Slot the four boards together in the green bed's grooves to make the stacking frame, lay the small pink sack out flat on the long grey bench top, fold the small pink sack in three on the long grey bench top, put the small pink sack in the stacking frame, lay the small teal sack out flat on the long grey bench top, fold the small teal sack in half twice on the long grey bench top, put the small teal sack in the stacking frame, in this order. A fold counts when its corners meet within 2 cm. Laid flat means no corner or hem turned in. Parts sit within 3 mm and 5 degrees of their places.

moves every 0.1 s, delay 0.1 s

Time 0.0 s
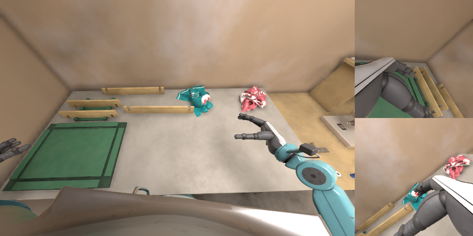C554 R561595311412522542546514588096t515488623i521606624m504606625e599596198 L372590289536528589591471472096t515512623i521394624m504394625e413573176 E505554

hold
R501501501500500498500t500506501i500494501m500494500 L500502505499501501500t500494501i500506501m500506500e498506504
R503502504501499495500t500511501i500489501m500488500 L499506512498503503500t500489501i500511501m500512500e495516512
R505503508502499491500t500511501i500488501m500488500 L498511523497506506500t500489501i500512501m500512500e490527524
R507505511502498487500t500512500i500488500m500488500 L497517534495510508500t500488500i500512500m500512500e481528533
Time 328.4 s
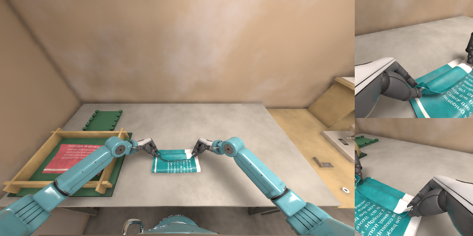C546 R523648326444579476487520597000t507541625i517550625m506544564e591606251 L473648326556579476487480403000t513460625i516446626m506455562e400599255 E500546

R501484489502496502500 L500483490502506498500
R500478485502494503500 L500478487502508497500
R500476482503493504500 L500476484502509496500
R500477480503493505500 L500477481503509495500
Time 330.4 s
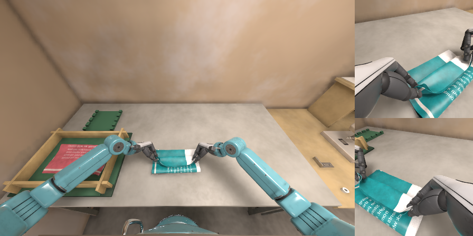C546 R523648318445575464482532593000t508541625i518550625m506545565e593605251 L473648319554575462478468408000t513460625i516446626m506455562e399597257 E500546

hold
hold
R500495495501500501500 L500494495501500499500
R501488489503500502500 L500487489503500498500
R501478481505499504500 L499478481505501496500
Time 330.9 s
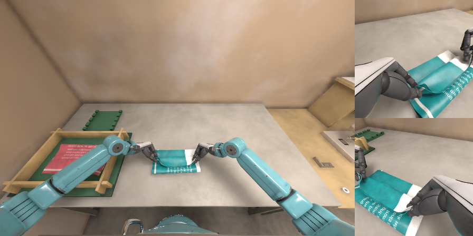C546 R523647317445575464482531593000t508541625i518550625m506545565e594605250 L473647318554575462478469408000t513460625i516446626m506455562e398597256 E500546

R501471474506498505500 L499473473506502495500
R501473466507498506500i501491497 L500475466507502494500
R502482461508497507500t508515496i501489496 L501482461507503493500
R502494457508497508500t508516495i501488495m500500499 L501493457507503492500
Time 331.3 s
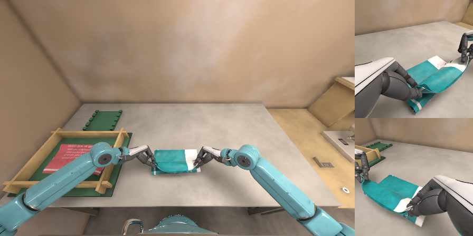C546 R523636305440574471478520596000t508541625i518550625m506545565e601603240 L473636306559574469474480405000t513460625i516446626m506455562e390594246 E500546

R503504457507497508500t508518495i501487495 L502504456507504492500
R502512460506496506500t508519495i501486494 L502512460506504493500
R502515465506496505500t508518495m500500499 L501516466505504495500
R502517470505497504500t508513497i501491497 L501518471505503496500
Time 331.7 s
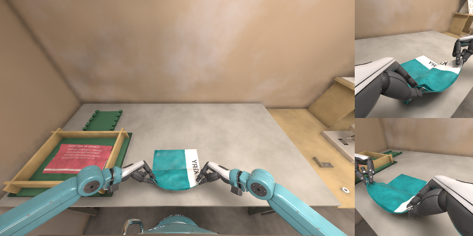C546 R524638288434571475472507596000t507541625i517550625m506545564e609598223 L474638289565571473468493406000t513460625i516446626m506455562e383589232 E500546

R502518475504497503500m500499500 L501517474504503497500
R501514481503498502500m500499501 L500514481503502498500
R500509488 L500509488501502499500
R500505494500499500500i500491497 L501504494501501499500
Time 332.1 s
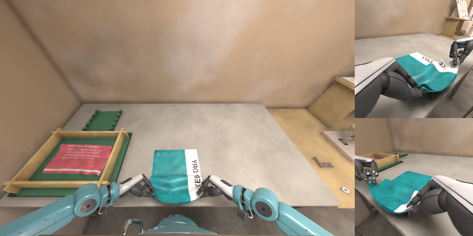C546 R525644278432570477468500595000t508541625i518550625m506545564e613593215 L474644279567570474465499406000t513460625i516446626m506455562e381586227 E500546

hold
L500501500
hold
hold
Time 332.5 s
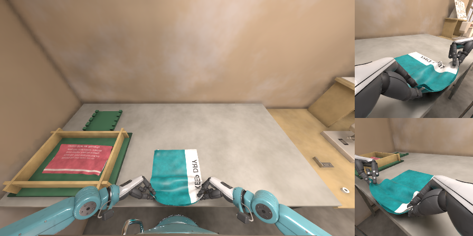C546 R525645277432570476468500595000t507541625i517550625m506545564e613593215 L474645278567570474464500407000t513460625i516446626m506455562e380586226 E500546

hold
hold
R500497505499501500500 L500497505498499501500
R499493510497503499500 L500493511496497502500
R499488518494505498500 L499488519494494503500
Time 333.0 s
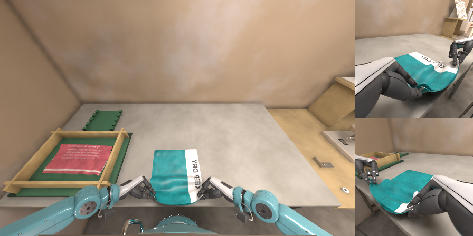C546 R525644278432570476468501595000t507541625i517550625m506545564e613593215 L474644279567570474464499407000t513460625i516446626m506455562e381586226 E500546

R499485525492508496500 L498485525492492503500
R498485530491510495500 L498484530491490504500
R498487533491512495500 L498486532492488505500
R498489534491513495500 L498489534492487505500
